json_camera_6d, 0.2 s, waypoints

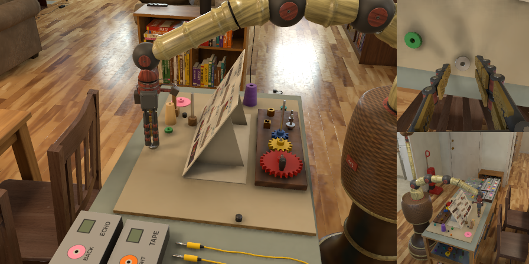R -152 11 1276, 0 84 54, 6 54 -84, 46. Base. Camera 751, 0 -85 -53
{"arm": {"position": [-0.152, 0.011, 1.276], "rotation": [0.998, -0.030, 0.052, 0.060, 0.538, -0.841], "gripper": 0.046}, "base": [0.000, 0.000, 0.000]}

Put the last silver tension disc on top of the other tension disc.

{"arm": {"position": [-0.152, 0.021, 1.282], "rotation": [0.998, -0.030, 0.052, 0.060, 0.538, -0.841], "gripper": 0.046}, "base": [0.000, 0.000, 0.000]}
